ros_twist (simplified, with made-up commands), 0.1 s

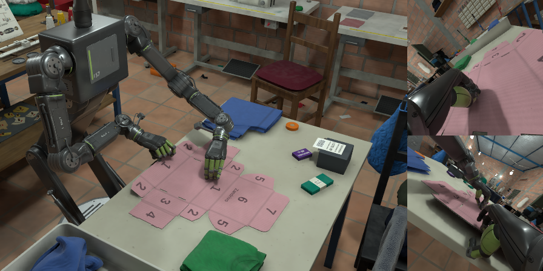R 338 38 17, 43 11 -89, 89 9 44, 28, tips 16 17 106, 16 77 107, 6 44 74, -10 40 66, -21 39 60. L 534 32 13, 9 -40 -91, -26 88 -41, 0, tips 15 -50 121, 20 -55 127, 4 -49 122, -12 -51 122, -27 -88 110. Base. Camera 1168 -1151 1059, -41 73 -54, 87 50 2

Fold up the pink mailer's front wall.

right_twist: {linear: {x: 0.103, y: -0.003, z: 0.005}, angular: {x: 0.01, y: -0.07, z: 0.00}}
right_gripper: {position: 0.028}
right_thumb: {thumb_x: 0.000, thumb_y: 0.000, thumb_z: 0.000}
right_index: {index_x: 0.000, index_y: 0.000, index_z: 0.000}
right_middle: {middle_x: 0.000, middle_y: 0.000, middle_z: 0.000}
right_ring: {ring_x: 0.000, ring_y: 0.000, ring_z: 0.000}
right_little: {little_x: 0.000, little_y: 0.000, little_z: 0.000}
left_twist: {linear: {x: 0.000, y: 0.000, z: 0.000}, angular: {x: 0.00, y: 0.00, z: 0.00}}
left_gripper: {position: 0.000}
left_thumb: {thumb_x: 0.000, thumb_y: 0.000, thumb_z: 0.000}
left_index: {index_x: 0.000, index_y: 0.000, index_z: 0.000}
left_middle: {middle_x: 0.000, middle_y: 0.000, middle_z: 0.000}
left_ring: {ring_x: 0.000, ring_y: 0.000, ring_z: 0.000}
left_little: {little_x: 0.000, little_y: 0.000, little_z: 0.000}
cmd_vel: {linear: {x: 0.000, y: 0.000}, angular: {z: 0.00}}
